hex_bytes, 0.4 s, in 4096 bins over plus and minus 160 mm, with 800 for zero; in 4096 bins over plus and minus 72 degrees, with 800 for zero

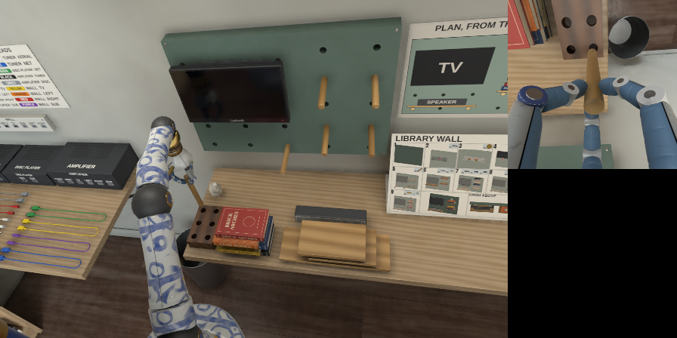R -413 946 864, 0 100 0, -69 0 72, 13, tips 0 -14 145, 15 8 145, -12 6 145. Base. Camera 1186, -13 73 67, 98 18 0

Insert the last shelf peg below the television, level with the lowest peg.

7CD79A76577F794AFAFF3800800800800800800800800800800800800
